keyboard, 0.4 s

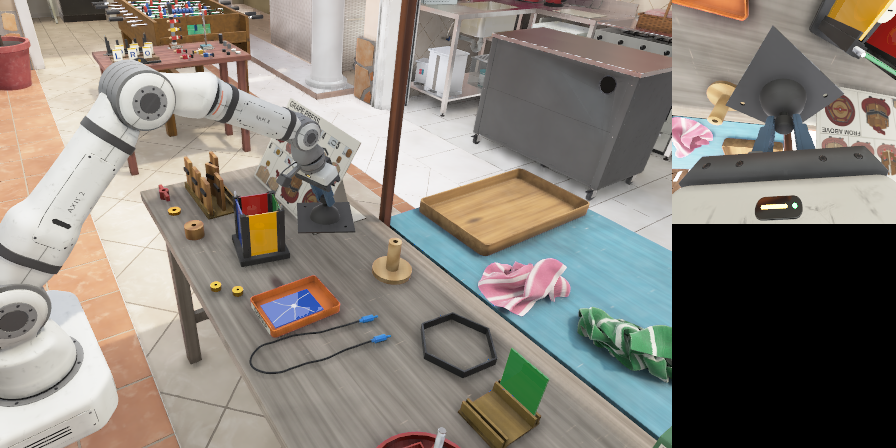R -3 623 1072, 26 92 29, -75 1 66, 25. Camera 810, 2 55 84, 100 -4 0

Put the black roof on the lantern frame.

> a54 r75 w8 q5 x25
